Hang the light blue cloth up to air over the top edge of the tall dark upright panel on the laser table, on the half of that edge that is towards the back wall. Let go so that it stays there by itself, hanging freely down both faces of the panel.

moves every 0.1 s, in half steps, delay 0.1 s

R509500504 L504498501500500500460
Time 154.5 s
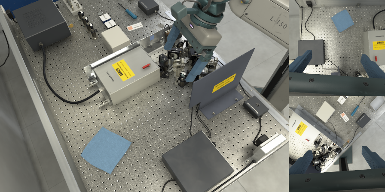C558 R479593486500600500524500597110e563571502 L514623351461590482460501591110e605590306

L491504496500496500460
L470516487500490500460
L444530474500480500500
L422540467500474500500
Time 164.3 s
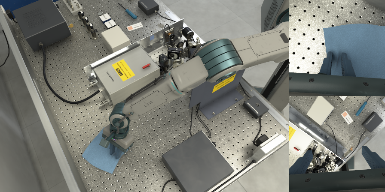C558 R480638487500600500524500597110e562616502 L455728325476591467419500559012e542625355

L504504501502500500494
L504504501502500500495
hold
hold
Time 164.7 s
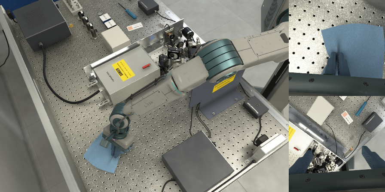C558 R479638487500600500524500597110e562616502 L455728325476591467419500559005e542625355

hold
L504504499500500498490
hold
L502494500
L502476501
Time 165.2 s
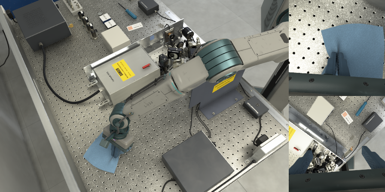C558 R479638487500600500524500597110e562616502 L455728325476591467419500559004e542625355

L502446501
L504414501
L507388502
L509374504
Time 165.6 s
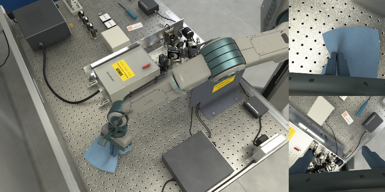C558 R479638486501600500524500597110e562616502 L455722325476591467419500559004e544621354

L514368509
L523370517500502500500
L538378528502506501500
L554386543507512504500
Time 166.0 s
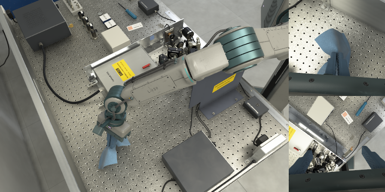C558 R479638487500600500524500597110e562616502 L457698326476591468420500560004e555607350

L569396553512518505500
L579408563514520507500
L586418568514520507500
L587424571514520507500
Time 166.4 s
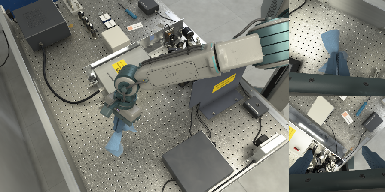C558 R479638487500600500524500597110e562616502 L467682334470592474425494566004e568599343

L588424573514520505500
L588426573514520505500
L590424575514518505500
L590424573512518507500
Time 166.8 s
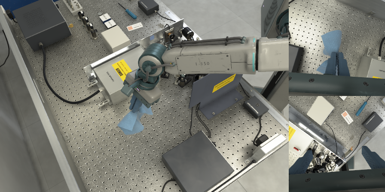C558 R479638487500600500524500597110e562617502 L481669346464592485434486574004e587595333

L590424573512520507500
L590426573514520507500
L592430574514520505500
L597438575514518505500
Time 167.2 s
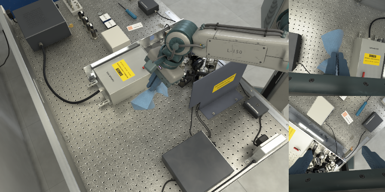C558 R479638487500600500524500597110e562617502 L496656358459591496443478579004e603595326

L605452575509514504500
L611468576
L610484570
L604494565502502500500
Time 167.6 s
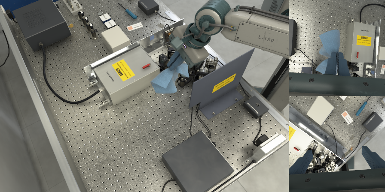C558 R479638487500600500524500597110e562617502 L513648370456590504451472582004e616597322

L590500556
L572502544
L548502529
L527500516
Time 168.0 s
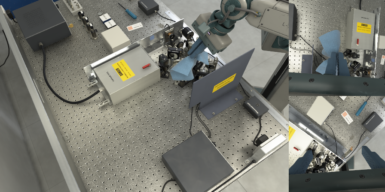C558 R480638487500600500524500597110e562617502 L530647381456590505451471582004e626596323

hold
hold
hold
hold
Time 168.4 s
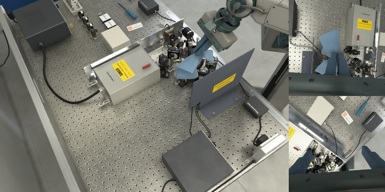C558 R479638487500600500524500597110e562617502 L532648382457590506451471582004e627596323

hold
hold
L501496504
hold
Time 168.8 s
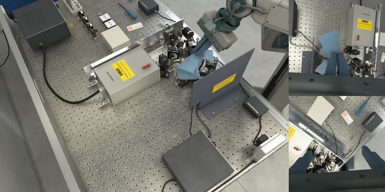C558 R479638487500600500524500597110e562617502 L532648382457590506451471582004e627595323

hold
hold
hold
hold
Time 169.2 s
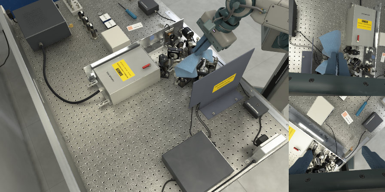C558 R479638487500600500524500597110e562617502 L532648382457590506451471582004e627595323

hold
hold
hold
L524512505497500497500
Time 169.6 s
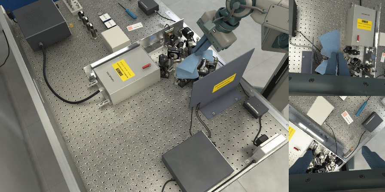C558 R479638487500600500524500597110e562617502 L532648382457590506451471582004e627595323

L543528506493500496500
L555544497486500491500
L555552480478500487500
L549548463473500484500
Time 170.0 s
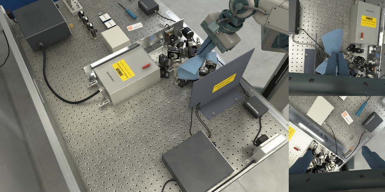C558 R479638487500600500524500597110e562617502 L537652382459591502450476583004e628597321

L543540455471500482500
L537530450473500484500
L533524451476500485500
L529524458481500490500
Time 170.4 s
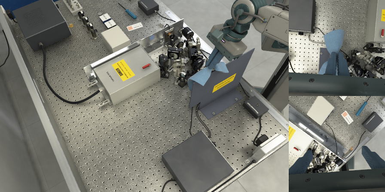C558 R479638487500600500524500597110e562617502 L545660374469594486449495586003e623608314

L523528468486500493500
L516532482
L508532492
L504522499
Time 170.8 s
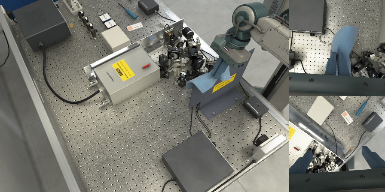C558 R480638487500600500524500597110e562617502 L548665369472594480449503586003e617622308

hold
hold
hold
hold
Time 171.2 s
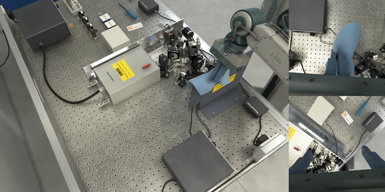C558 R479638487500600500524500597110e562617502 L548668369472594479449504586003e613630306

hold
hold
hold
hold
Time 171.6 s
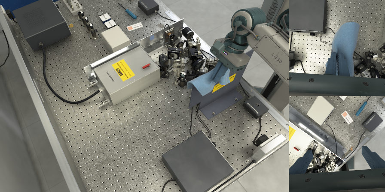C558 R479638487500600500524500597110e562617502 L548668369472594479449504586003e613630306

hold
L504496501500498500516
hold
hold
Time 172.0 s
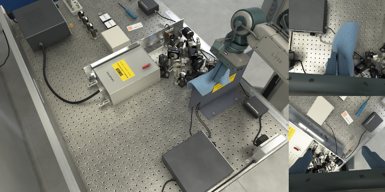C558 R479638487500600500524500597110e562617502 L548668369473594479448504586003e613630306

L502498501
hold
L509492494493500498500
L515484484488500493500
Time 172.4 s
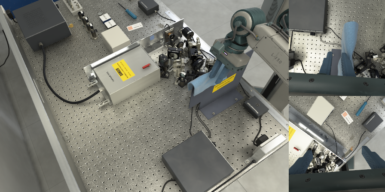C558 R479638487500600500524500597110e562617502 L548668369473594479448504585019e613630306

L516470482488500493500
L515454484490500494540
L509436487493500496540
L503424487493500498540
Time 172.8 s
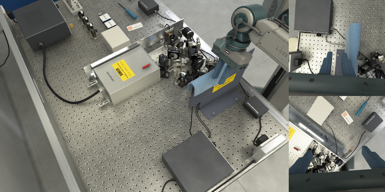C558 R479638487500600500524500597110e562617502 L550664366476593474448511585019e618620309

L492412483495500497540
L480406478496500499540
L469404473498500499531
L466410471496500499500
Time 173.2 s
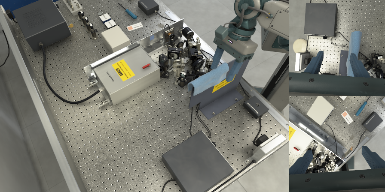C558 R480638487500600500524500597110e562617502 L549650362478593470449515585059e629601319

L469424475
L477438481498500499500
L487460489
L497478495
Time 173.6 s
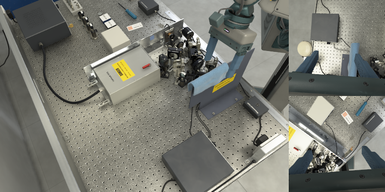C558 R479638487500600500524500597110e562617502 L543637358479593469449517584080e632590327

L501492498498500500500
hold
hold
hold
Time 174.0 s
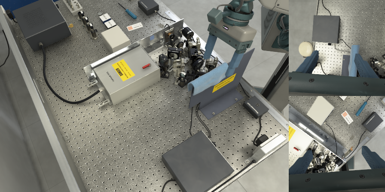C558 R479638486500600500524500597110e562617502 L542634357480593468449518584080e632589329

hold
hold
hold
hold
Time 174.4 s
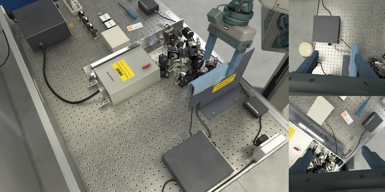C558 R479638487500600500524500597110e562617502 L542634357480593468449518584080e632589329

hold
hold
hold
hold
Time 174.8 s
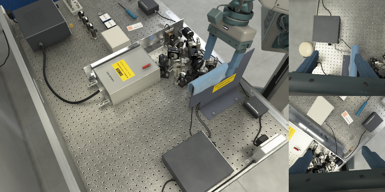C558 R479638487500600500524500597110e562617502 L542634357480593468449518584080e632589329

done
